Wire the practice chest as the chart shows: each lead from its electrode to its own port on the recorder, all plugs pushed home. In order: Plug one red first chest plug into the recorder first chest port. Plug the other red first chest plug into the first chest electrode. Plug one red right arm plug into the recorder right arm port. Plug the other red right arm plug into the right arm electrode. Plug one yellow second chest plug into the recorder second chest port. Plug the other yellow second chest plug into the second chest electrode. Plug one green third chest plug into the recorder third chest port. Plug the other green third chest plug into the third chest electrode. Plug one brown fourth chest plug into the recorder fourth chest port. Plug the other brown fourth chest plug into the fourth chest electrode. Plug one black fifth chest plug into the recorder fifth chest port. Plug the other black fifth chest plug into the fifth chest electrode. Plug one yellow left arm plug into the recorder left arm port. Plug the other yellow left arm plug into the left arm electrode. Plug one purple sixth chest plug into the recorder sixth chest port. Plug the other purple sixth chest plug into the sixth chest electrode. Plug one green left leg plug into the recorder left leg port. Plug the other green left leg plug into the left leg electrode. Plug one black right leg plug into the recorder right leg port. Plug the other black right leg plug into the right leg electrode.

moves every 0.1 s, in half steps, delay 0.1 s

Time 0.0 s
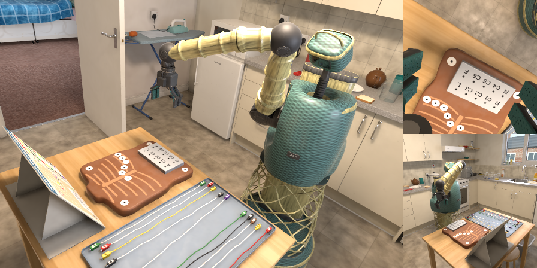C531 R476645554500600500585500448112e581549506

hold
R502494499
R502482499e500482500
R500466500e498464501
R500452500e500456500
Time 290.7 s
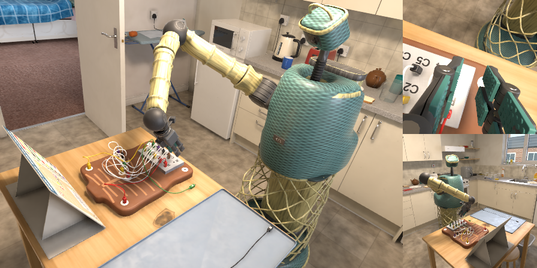C531 R496677502540578548576500435028e480575580

R538518439528498475500e492534379
R539520441528498475504e497540382
R540520438529500477500e500548385
R539520441527500478500
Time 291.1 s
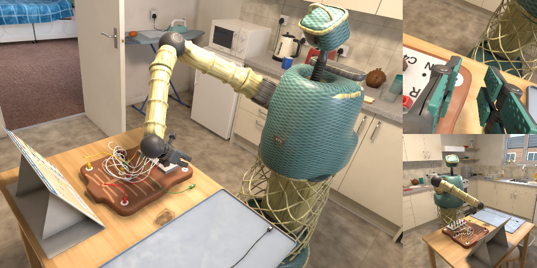C531 R504681489552558563577500436032e479583554

R536526446527498478500
R530534460527498478500
R524544474525500478500
R514544490518500484500e498564457
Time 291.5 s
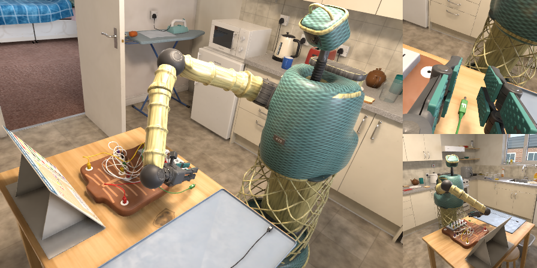C531 R511689479560533573578500437032e481596535

R508536500512500490500
R505522503507500494500
hold
hold
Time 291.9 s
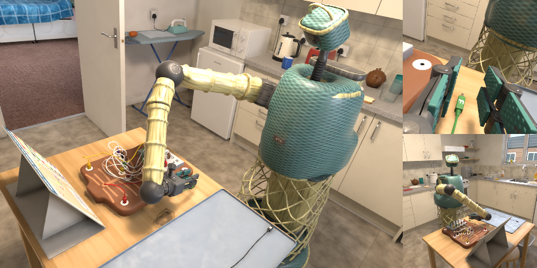C531 R512693480561527575578500437032e480603531

hold
R501500502
hold
R500502500500500500496
R500510500
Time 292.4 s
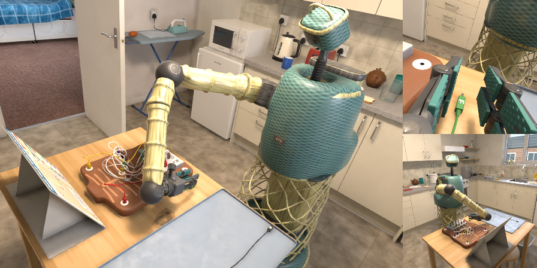C531 R512694480561527575578500437028e480603531

R502520499500502500491
R502528501
R503534503500502500500
R503534503
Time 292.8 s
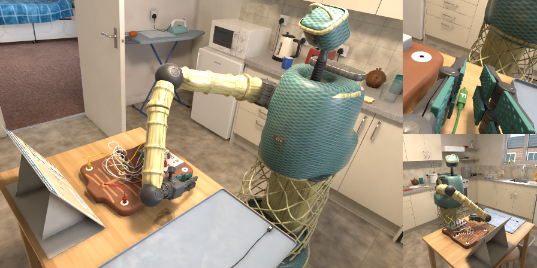C531 R512699480562527574577500436021e480607530

R501528502
R501518502e498516499
R502512501e497512503
hold
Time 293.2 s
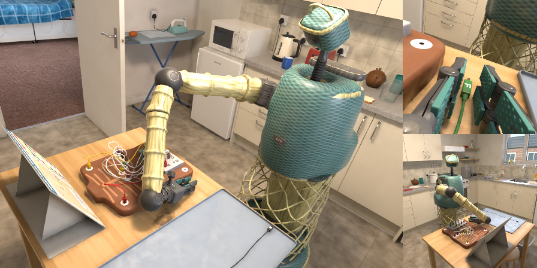C531 R512704480562527574577500436021e480610530

R500504500
R500504500500500500490
R500504500500500500490
R500504500500500500490
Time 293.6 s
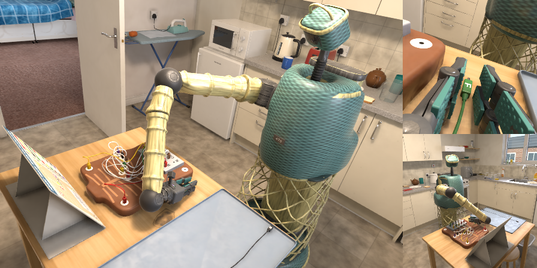C531 R512704480562527574577500436012e480610529

R500504500499500502494
R500504500499500502494
R500504500498500501494
hold
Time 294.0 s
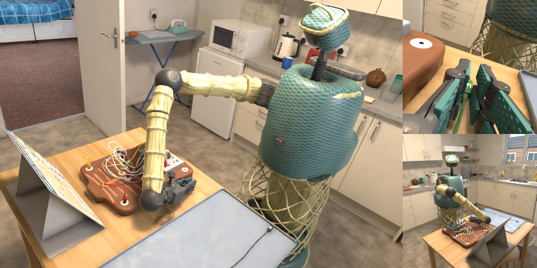C531 R512704480562527574577500436011e480610529

hold
R501494502499500502500
R501480502495500504500
R499456504492502507500
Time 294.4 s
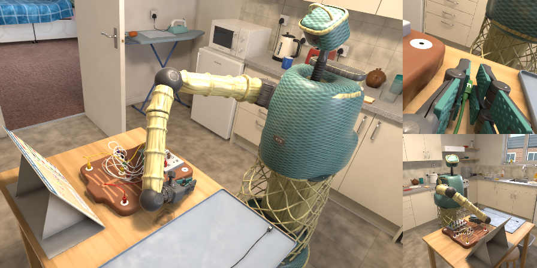C531 R512701481561530573577500436011e480608530

R496434509487502512500e498434542
R490418517482502516500e498416565
R486406523476502519500e501404581
R483402528475500522500e506400592
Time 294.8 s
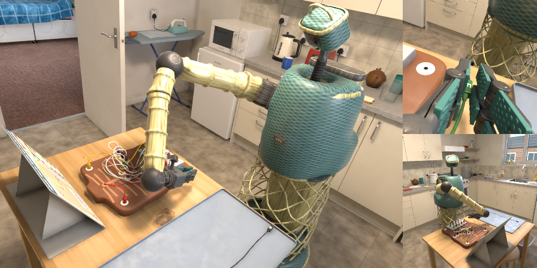C531 R510683485557548566576500435011e479590544

R484400530474500524500e512404599
R480406533474502524500e516414604
R475412536473502522500e519424607
R466432547473502522500e517442616
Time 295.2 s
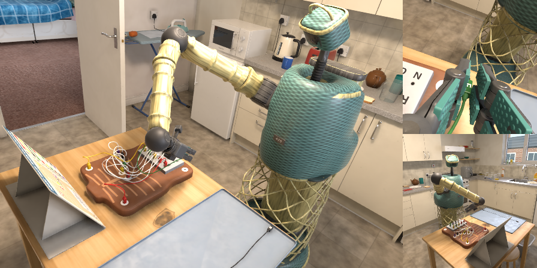C531 R505663493547570554575500434011e482571566

R458454558474502524500e515462623
R447474569474502524500e511480632
R439488576474500524500e512494640
R439494578474500524500e515506639
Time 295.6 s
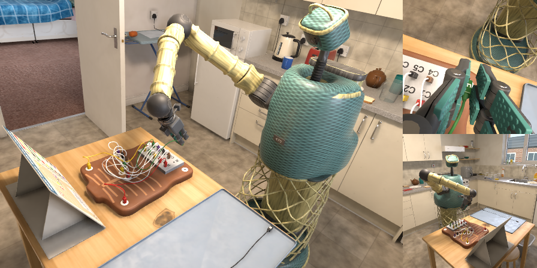C531 R495659506535585539574500433011e485566595

R439496578474500524500e520518642
R439496578472502527500e523530645
R437498579472502527500e525546645
R439500578474500526500e529560642
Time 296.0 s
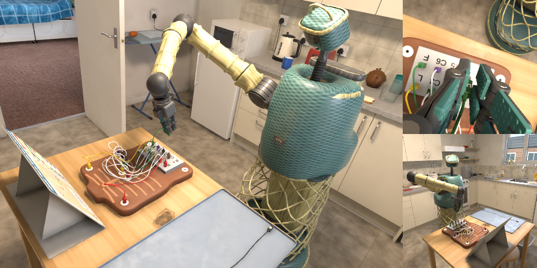C531 R481658523519596519574499432011e490573627

R441504577474500526500e534578638
R445512574474502526500e536594631
R451524566476502524500e535610619
R460542555478502523500e531624601
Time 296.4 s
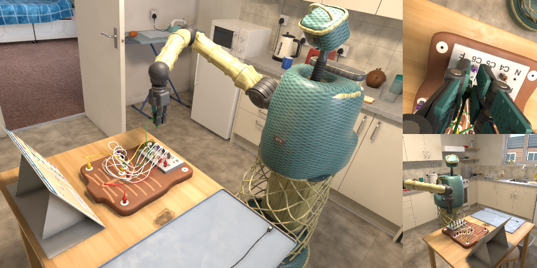C531 R468662540499600497573499432011e497593656

R470558546479502523500e531634587
R476562538481502520500e531642572
R480562533483502520500
R484552525486500517500
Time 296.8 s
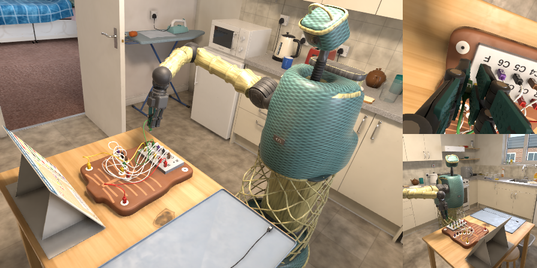C531 R463673548486598484572500431011e504623672

R490534517491500511500
R495518510495502506500
hold
hold
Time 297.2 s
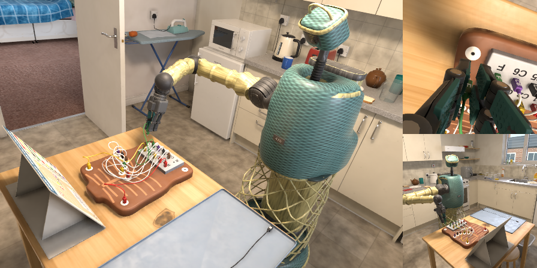C531 R461678550480596479572500431011e508635676

hold
R503512503
R506526507500498500500
R509540508
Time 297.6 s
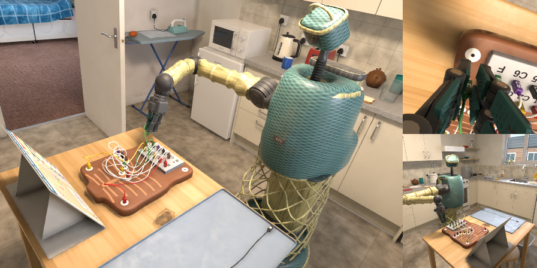C531 R462681551481596480572500431011e509637677

R511548509
R509544508
R506536505
R502528499
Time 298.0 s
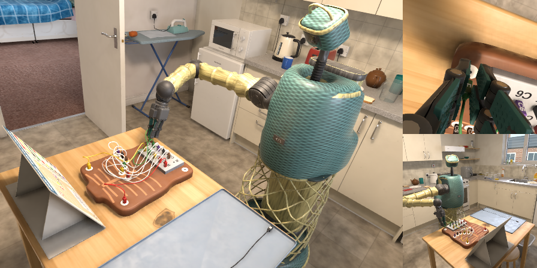C531 R464691553481596479573500431011e511643679

R502524499
R502524499
R502530499
R500534500
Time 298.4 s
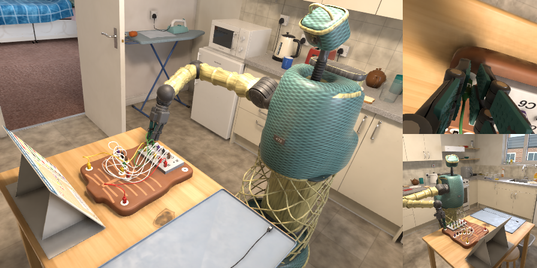C531 R464694552479595479573501431011e512644679

R500532500
R500524500
R500516500
R500508500
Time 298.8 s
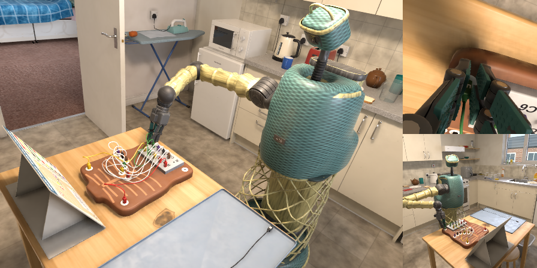C531 R464695552479595478573500431011e513646680

R500502500
R500500500
hold
hold
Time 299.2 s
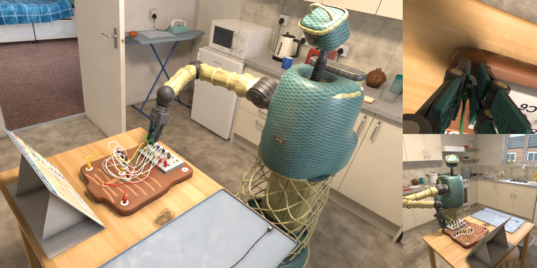C531 R464695552480596479573500431011e512644679

R500502500501500498510
R500502500501500498508
hold
hold
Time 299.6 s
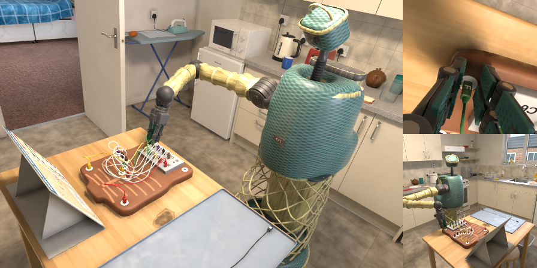C531 R464695553481596479573500431019e512643679

R502490499
R502480501
R504462501502500499500
R510438497505500496500
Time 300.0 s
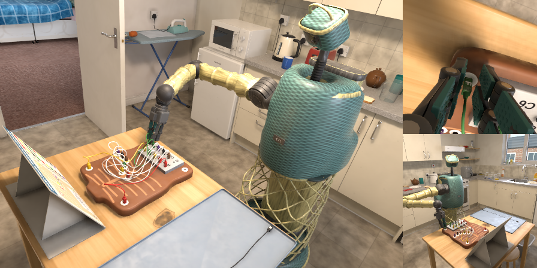C531 R464691553481596480573500431019e511643679

R516420489508500493500
R523412479513500488500
R534424465516502485500
R548448451518502482500
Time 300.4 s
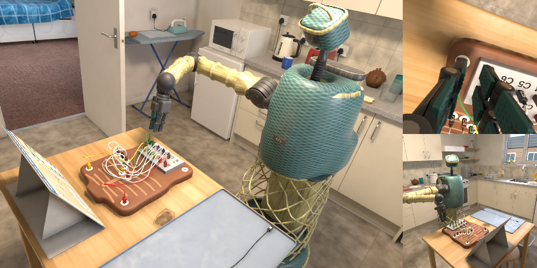C531 R469674549488599488572500431019e504623672

R559472439518500482500e452360420
R568490432516500483500
R574502426516500483503
R578506423518500482500
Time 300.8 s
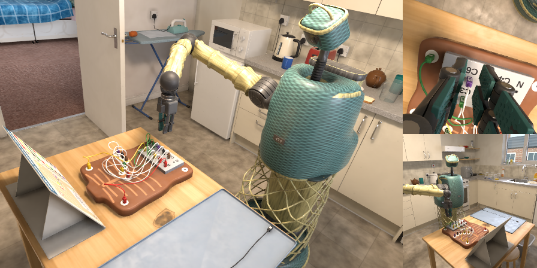C531 R483671535500600501572500431021e494594652

R579506421517502480500e460406368
R580506418517502480500e463426365
R580508418517500480500e468438359
R580508418515500481500e472454362
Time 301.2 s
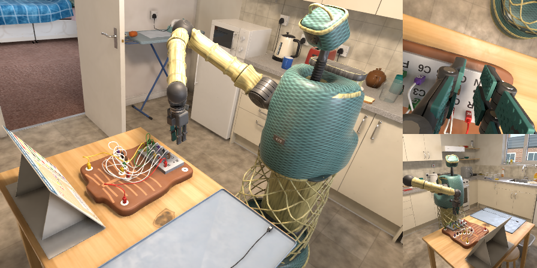C531 R500672518513598515572501430022e487576623

R580508418515502481503e477466363
R580508418517502480500e480476360
R578508417517500480500e486486358
R578510417517500480500e490496364
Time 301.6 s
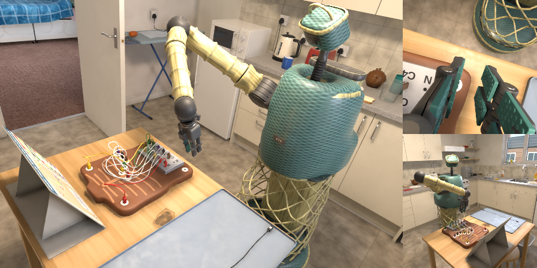C531 R517674500526593527571501430025e483570592

R579510419517502480500e494506366
R579510419515502481500e498514370
R579510419515502481503e502522372
R580510416517502480500e506528376
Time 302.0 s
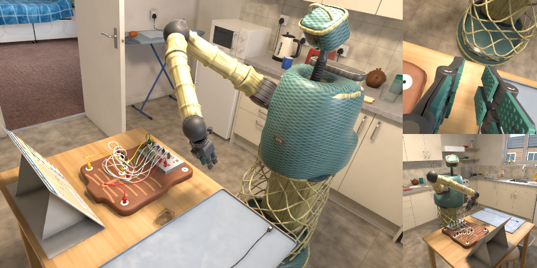C531 R536676481540582540571500430029e483571563

R578510417518502482504e509536379
R578510417517502480500e514542382
R579512419515502481500e517546387
R579512419515502481500e522552388
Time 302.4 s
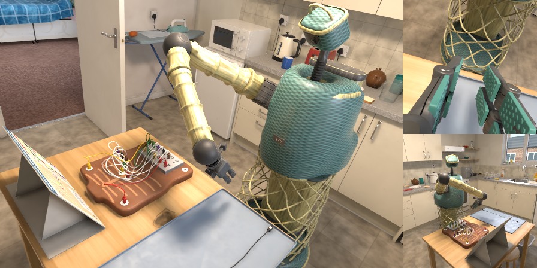C531 R553678463550571550571500429030e486580537

R578512417517502480500e526556390
R579514419517502480500e529562394
R579512419517502480503e535564398
R579512419516502483500e540566401
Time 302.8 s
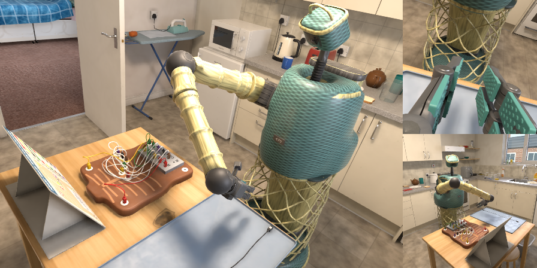C531 R569680446559556558570500429033e493592514

R577516419516502483500e543574404
R574518424517502480500e545574412
R566526433517502480500e544578423
R551536454517502480500e533586441
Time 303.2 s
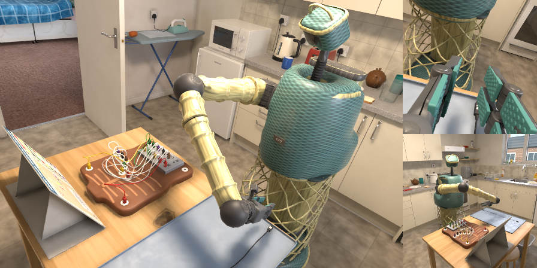C531 R584685431566539564570500429033e503607495

R533544476516502483500e520582461
R517540493513502486500
R506528500508500491500
R502514501
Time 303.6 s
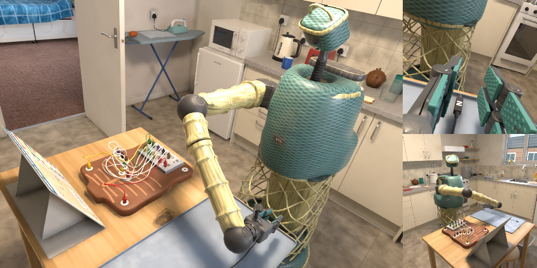C531 R588692429569528567570500429033e506621489

hold
hold
R500500500500500500484
hold
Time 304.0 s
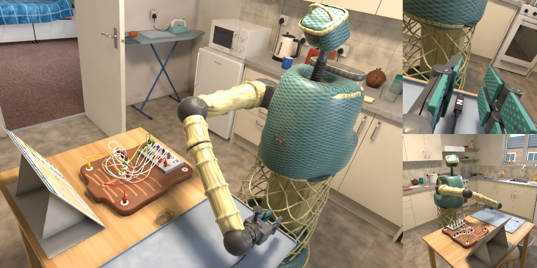C531 R588692429569528567570500428028e506621489

hold
hold
hold
R501506502
R501516504500502500500
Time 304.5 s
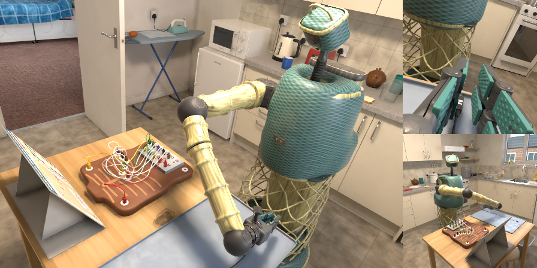C531 R588693429569528567570500428017e506621489

R501526504
R501532504
R503530503
R503522503
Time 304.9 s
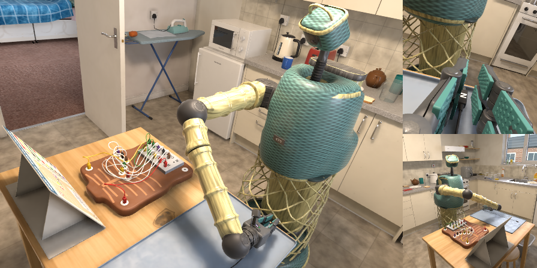C531 R588699430569528567569500428017e506625488

R503512503
hold
hold
R499498498500500500483
